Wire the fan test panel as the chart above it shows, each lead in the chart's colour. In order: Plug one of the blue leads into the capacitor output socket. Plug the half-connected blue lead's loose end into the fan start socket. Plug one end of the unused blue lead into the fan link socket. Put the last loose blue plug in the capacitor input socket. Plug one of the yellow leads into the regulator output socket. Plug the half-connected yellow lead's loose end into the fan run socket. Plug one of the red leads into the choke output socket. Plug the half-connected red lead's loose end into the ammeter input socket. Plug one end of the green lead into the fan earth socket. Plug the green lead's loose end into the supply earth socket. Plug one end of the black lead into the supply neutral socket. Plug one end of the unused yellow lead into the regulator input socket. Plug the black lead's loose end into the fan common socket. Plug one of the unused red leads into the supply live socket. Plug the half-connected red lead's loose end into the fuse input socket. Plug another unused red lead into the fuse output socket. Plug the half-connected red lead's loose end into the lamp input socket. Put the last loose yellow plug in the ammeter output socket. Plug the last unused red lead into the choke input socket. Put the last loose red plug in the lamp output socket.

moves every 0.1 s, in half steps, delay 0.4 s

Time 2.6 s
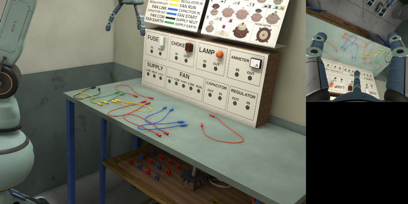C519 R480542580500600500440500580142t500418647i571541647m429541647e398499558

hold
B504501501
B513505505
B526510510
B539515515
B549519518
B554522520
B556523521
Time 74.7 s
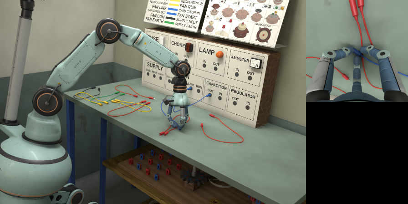C519 R537649608505598481476520595019t500483646i515509646m484509647e456550610

hold
hold
Ri501500500
Ri498498500m503498500
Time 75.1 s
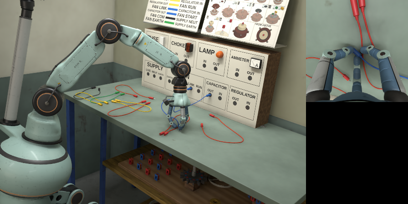C519 R537649607505598481476520595020t500482647i515509646m484509647e456550610

R501506498496500498500i497497500m504498500
R501508498493500497500m504498500
R501508498493500497500i496498500m501500500
Rt500499500i496498500
hold
Rt500502499i498499499m503498498
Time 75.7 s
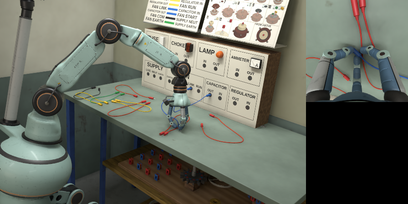C519 R537649607505598480476521595017t500483646i514508646m486508647e456550610

R501504498t500506498i493497496m509495496
R501500498t500507498i492496496m510494495
R501490498t500507498i492496496m511494495
R501482498t500507497i491495495m511494494
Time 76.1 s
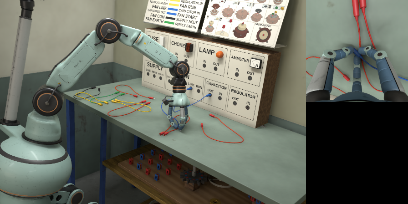C519 R537649607507597477476524594014t500483646i511506646m486508647e455550611

R500476500t500506497i489495494m512494494
R500474500t500505497i488496493m513494493
R500482500t500505498i487496493
Rt500505498i486495493m515493492
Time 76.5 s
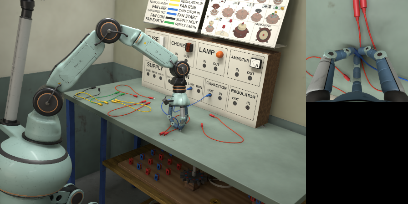C519 R537649607507597476476524594010t500486645i510505646m488506646e455550611

Ri486496493
hold
R500498500499502502500
R500484500497508501500i487496493m514494492
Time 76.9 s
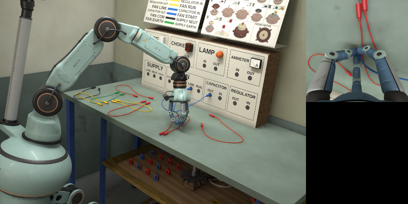C519 R537644606507597477476524594006t500490643i510503645m489505646e453548611

R500464500494516499500t500504498
R501438503492536498500
R503418504489560499500i487497493
R505414503491578500500
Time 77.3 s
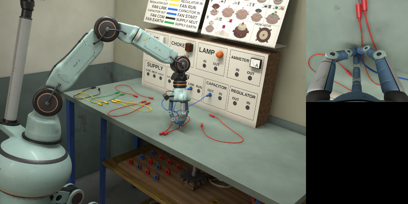C519 R537644606506597476477524594006t500490644i510503645m489505646e454548611

R509420504495590502500
R513436506497594501500
R515454509500592500500
R516474512504592497500
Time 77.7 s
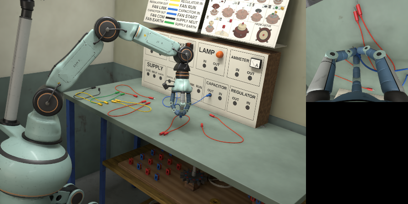C519 R537631607500595470502530595006t500490644i510503645m489505646e454549611

R518488513507592494500
R521498516506592492500
R522502519503592493500
R522504519502590496500
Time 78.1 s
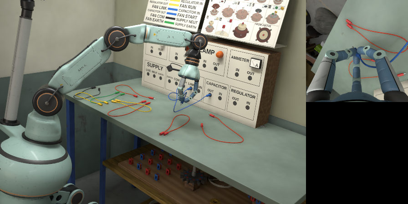C519 R539617608481595475561532573006t500490644i510503645m489505646e465559610

R520504518501592498500
R520504518502590501500
R520504518501592503500
R523506517505592509500
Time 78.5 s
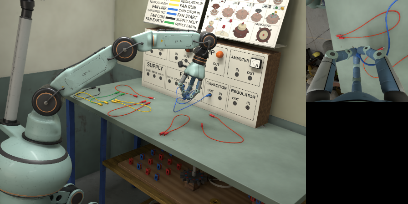C519 R543615613475597494595526518006t500490644i510503645m489505646e474568606

R522504519511590514500
R521506516522588519500
R521506516533588520500
R519504516541590517500
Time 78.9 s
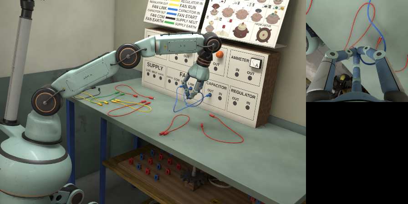C519 R548616617476596511585526454006t500490644i510503645m489505646e478573603

R518504517545590512500
R516504518548590505500
R515506520547590498500
R513506519544590492500
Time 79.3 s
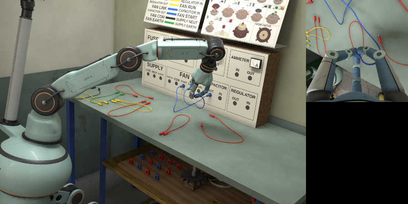C519 R552617622480589540535545418006t500490644i510503645m489505646e478573597

R514508522537588487500
R516510523524578487500
R517512526512566493500t500503498i487498493
R522514528506544496500
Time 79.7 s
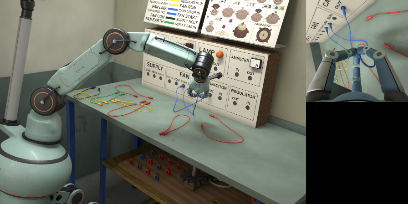C519 R557618627514569571480572434006t500490644i510503645m489505646e464555595

R529518533501522498500
R539524540500506500500
R544528547500496500500i487498494
R550532550500494500500
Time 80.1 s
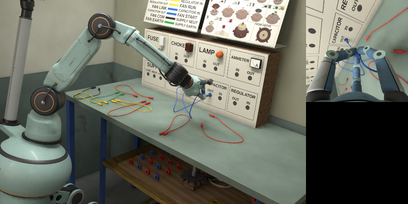C519 R563619632559552562458585469006t500490644i510503645m489505646e450544602

R553534551501494498500
R549532547
R536524537500496500500
R522514524
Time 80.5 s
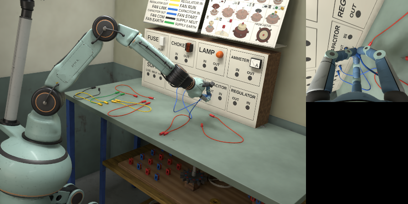C519 R571624640564551558456586474006t500490643i510503645m489505646e455548605

R511506510
hold
R500500500
Rt500503499
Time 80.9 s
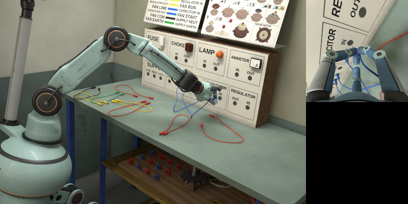C519 R581630650562551560457586472006t500490643i510503645m489505646e465558608

hold
R500500500
R504500506
R510500511500498500500
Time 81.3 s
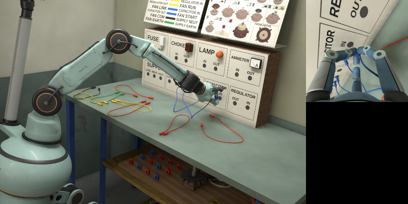C519 R582631651562551560457586472006t500490643i510503645m489505646e466559608

R512500512
R508500511
R503502508
R501502507
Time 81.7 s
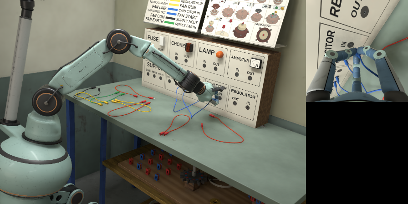C519 R583631652561551560457586472006t500490644i510503645m489505646e466560609

R504502506
R506500505
R506500505
R506500505
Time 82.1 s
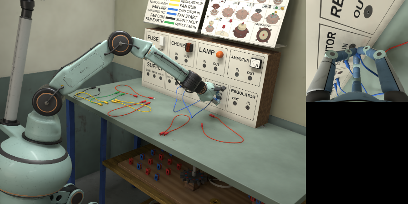C519 R584631654561551561457586472006t500490644i510503645m489505646e468561609

R506500505
hold
hold
Ri486498493
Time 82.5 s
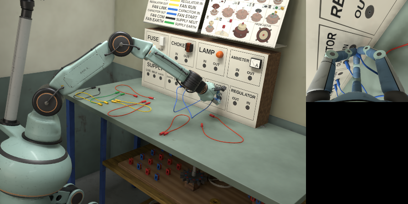C519 R585631655561551561457586472006t500490643i511503645m489505646e468562610

Rt500504498i485497492m516492490
R506502507t500511494i476492485m524487483
R512502512t500516490i471489478m529484476
R515502516m529484476
R518502517t500513492i471488477m529483475
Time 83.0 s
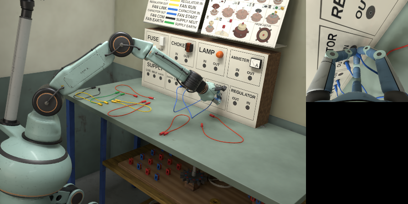C519 R586631655561551561457586472006t500490643i511503645m489505646e469563610

R517502517t500511493m528483476
Rt500506497i471493480m530487477
R505508504t500508495i474490480m528488479
R497508496
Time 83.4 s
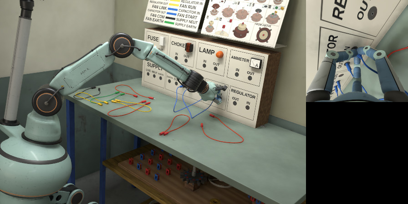C519 R587631657561551561457586472001t500495640i509500644m490506645e469564610

R496508494t500509495
R494506493
hold
Rt500510494
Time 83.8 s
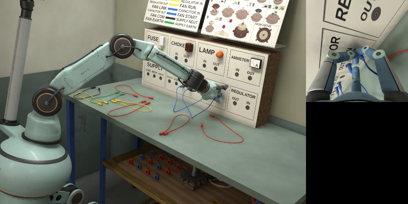C519 R587631658561551561457586472000t500497639i510499644m490501644e470564611

R498506495
hold
Rm526489480
R500506496t500506496i478494485m521492485
R503506499t500496502i491502495m508499495
Rt500488506i504509502m495506502
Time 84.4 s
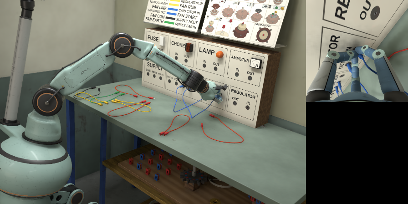C519 R587631657561550561458586472000t500496640i510498643m491499644e469563610

Rt500487506i506510503m493508502
R501506498t500488506i506507503m494507503
R499502497i504506502m496507502
Rt500494503i501503501m499505501
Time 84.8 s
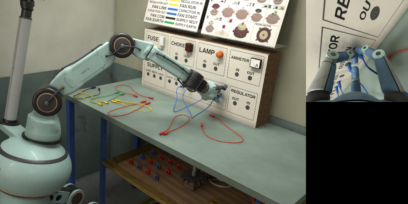C519 R587631657561550561457586472001t500495640i510499644m490499644e469564610

R500500500m501503500
Rt500494503
Rt500494503
Rt500493503
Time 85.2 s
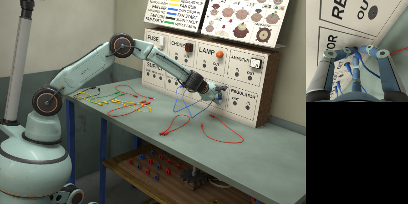C519 R587631657561551561457586472018t500485645i516508647m483507647e470564610

R498502499506498492500
R494504495517498483500t500492503
R493504492521500479500t500493502
R492506489522500477500
R492506489522500477500t500503499
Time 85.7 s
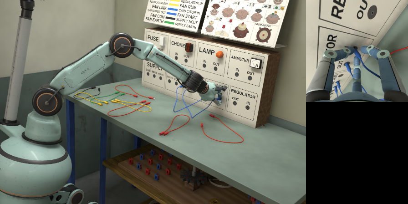C519 R586631657561550561458586472019t500484646i516509647m484509647e469564610

R492504489521500479500t500505498
R491506491521500479500
R491506491522500477500
R494504493516502485500
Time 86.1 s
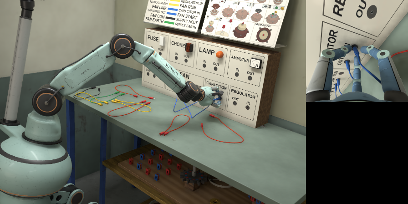C519 R585632655567530568472595485024t500477648i516509647m484509647e470564609

R499502497507500494500
R500500500
R500500500500500500500t500503500i497498500m503498500
Rt500505500i495497500m504497500
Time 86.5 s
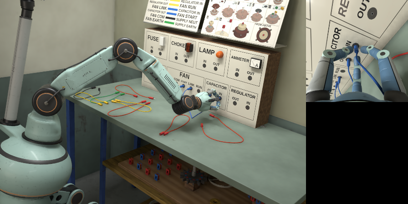C519 R583633653571509570487599500020t500482647i516509647m484509647e473568608

Rt500505500m504497500
Rt500505500i495497500m505497500
Rt500505500i495497500m505497500
Rt500505500i495497500m505497500
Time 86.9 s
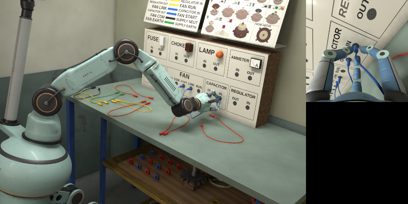C519 R583632653571507570488599502017t500483647i515508647m486509647e474569608

Rt500505500i495497500m505497500
Rt500500499i495497499m501500499
Rt500505497i493496496m507496496
Rt500511494i487492491m514492491
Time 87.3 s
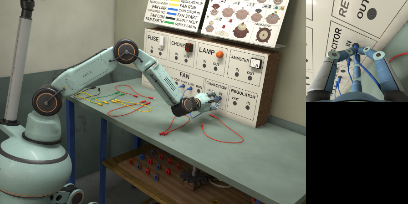C519 R583632653571507570488599502005t500490647i509505647m491505647e474569608

Rt500513494i486492490m516491490
Ri486492491m515491491
hold
R502500501
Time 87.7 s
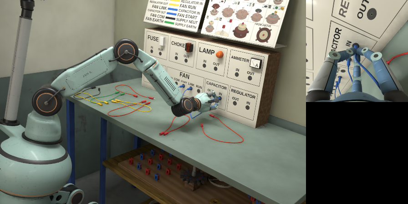C519 R583632653571507570488599502001t500490647i506503647m492504647e474569608

hold
Rt500512494i485491490m515490490
Ri486491491m515491491
Ri485491490
Rt500513493i483490488m517489489
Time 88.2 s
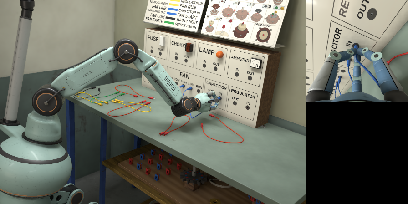C519 R583632653571507570488599502000t500492647i506504647m493505647e474569608

Rt500515492i481488486m519488487
R506502505
R513500510
R517500517
R521502521
R520502518
hold
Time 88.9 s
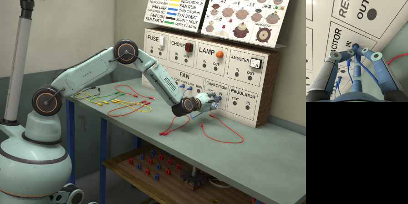C519 R583632653571507570488599502000t500492646i506504647m493505647e474569608

R511502510
R502502501
R499504497
R499502497
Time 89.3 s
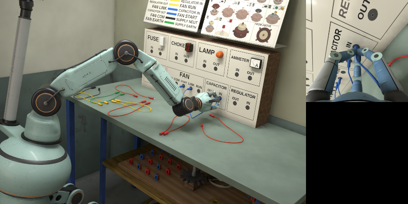C519 R584632654570507571488599502000t500493646i506504647m493505647e475570609

hold
Rt500511494i485491490m515490490
Rt500511495i486491491m514490491
hold
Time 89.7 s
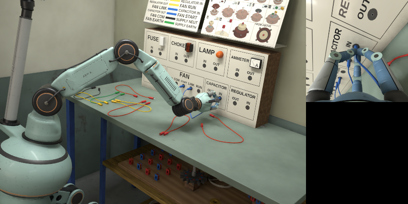C519 R583632654571507571488599502000t500492646i506504647m493505647e474570608

hold
Rt500507496i491494493m510493493
R502502501t500497498i501500497m500499497
Rt500489500i510505499m491504499
R502500501t500488500i512507500m489505500
Rt500490501i511506501m489505501
Rt500496500m495503501
Ri502501500
hold
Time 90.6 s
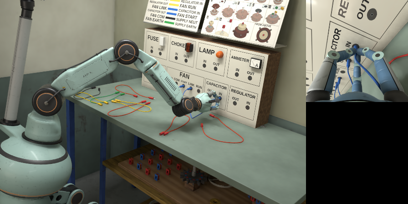C519 R584633654571507570488599502005t500488646i508505645m491506646e474570608

hold
R498500499
R497500496
R494500493
R482494487498498499500
R467486480496496498500
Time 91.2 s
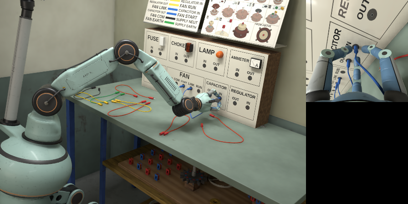C519 R584632654571507570488599502026t500479647i518510646m482511647e474570608

R439480480488486497500
R407478487478474494500
R391482497468464492500
R387488509465456490500
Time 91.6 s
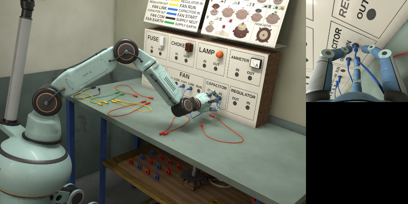C519 R582632652570507571488599501026t500479646i518510646m482511647e474568608

R391494515461452488500
R398498521459452489500
R397498522457448489500
R400498526455446488500t500503500i497499500m503498499
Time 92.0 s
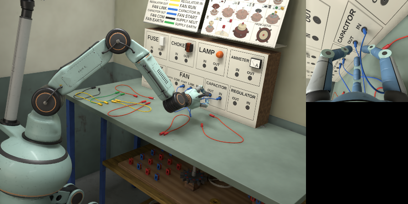C519 R564628649559516579494599485026t500479646i518511646m482511647e465557605

R403500528454446490500t500503499i497498499m504497498
R402502529454446490500t500502500i499499500m502498500
R404504530455446488500t500503499i496497498m505497498
R403504532453446487500t500500501i499500501m500500501
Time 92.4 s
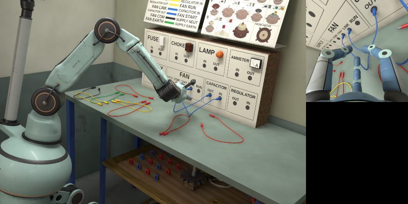C519 R540628654531537588512590458026t500479646i518511646m482511647e455548604

R405506533452446489500t500503499i496498498m504498498
R404508535454446490500t500499501i501501501m498501501
R402510536457448489500
R399512537459450489500
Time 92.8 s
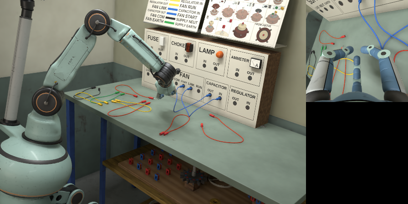C519 R518629659503563578540571441019t500482646i516509646m485508646e444541608

R399516537460454490500
R397520540461454488500
R402526540467460491500
R408534536472468494500
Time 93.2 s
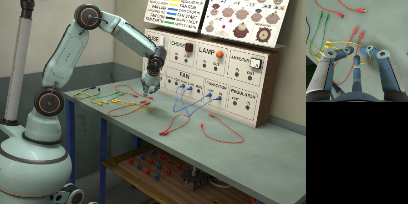C519 R497631666484585550568545443018t500482647i515509646m486508646e433537612

R434538529480478495500
R464532521490488498500
R486520511497496501500
hold
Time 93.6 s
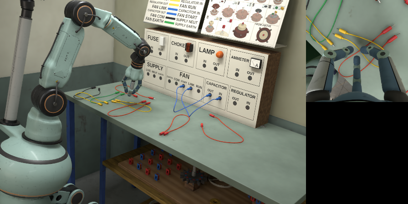C519 R475636673481597518588525459019t500482647i515509646m485509646e425535615

hold
R500500500
hold
R493508514
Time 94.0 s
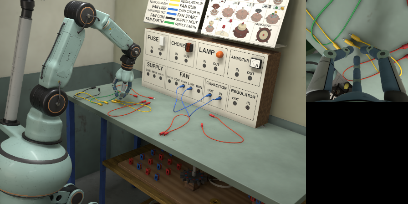C519 R465642678482598506593519467020t500482647i515509646m485509646e425536619

R488518530
R487522532
R492520521
R495516511502500501500
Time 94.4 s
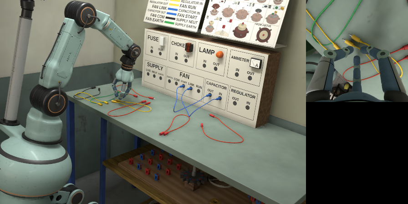C519 R465643678482598506592519467020t500482647i515509646m485509646e425536619

R498512504
R500510500
R503508499
hold
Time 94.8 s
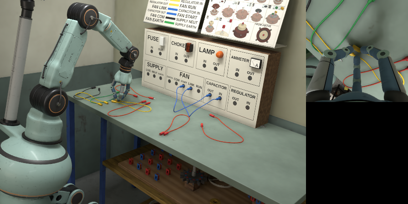C519 R462647684482598506592519467020t500482647i515509646m485509646e427538623

R500504500
hold
hold
Rt500501499
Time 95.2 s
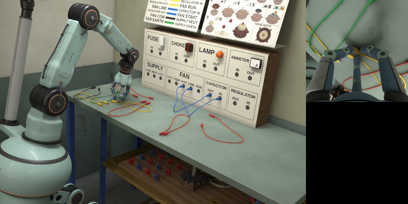C519 R462649684481598507592520467020t500482647i515509646m485509646e428539624

hold
R500502500
R499502502
R497502501m500501500
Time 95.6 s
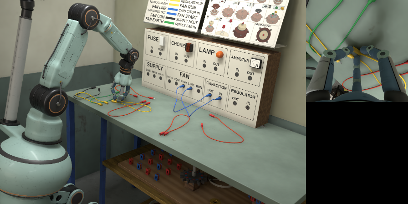C519 R462649684481598507592520467020t500482647i515509646m485509646e428539624

R497502501
R497504501t500500501
R496504503
R497504501
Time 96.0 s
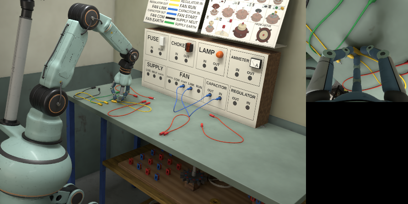C519 R462649684481598507592520467019t500482646i515509646m485509646e428539624

R497506501t500498501
hold
hold
Rt500498501
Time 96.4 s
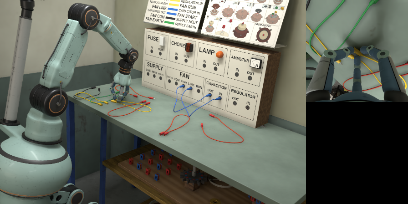C519 R461649684481598507592520467019t500484646i515509646m485509646e428539624

Rt500499501m499499500
hold
R500506500501500503500i496498500m503497500
R498506499502500505500
